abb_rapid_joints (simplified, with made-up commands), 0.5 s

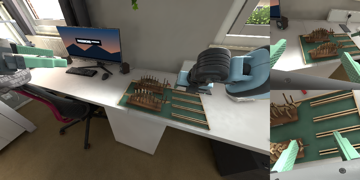R joints 134 53 -88 122 -117 95 88, 557 -274 904, 54 -22 -81, -39 -92 -1, 70. L joints 92 52 -14 126 -97 75 14, 518 210 1083, 66 -66 -37, -71 -70 0, 110. Torso joints 273. Base. Camera 238 -7 1182, 76 -6 -65, -8 -100 0
T_ROB_R: MoveAbsJ [133.6,53.4,-87.8,121.5,-116.9,94.5,88.5], v10, fine, tool0;
T_ROB_R: g_MoveTo 70.2;
T_ROB_L: MoveAbsJ [92.4,51.8,-14.1,125.7,-97.4,74.8,13.7], v10, fine, tool0;
T_ROB_L: g_MoveTo 110.0;
Set_torso [273.1];
Set_base [0.0,0.0,0.0];

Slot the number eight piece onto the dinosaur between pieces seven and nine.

T_ROB_R: MoveAbsJ [133.8,53.8,-87.6,121.7,-116.5,94.8,88.2], v10, fine, tool0;
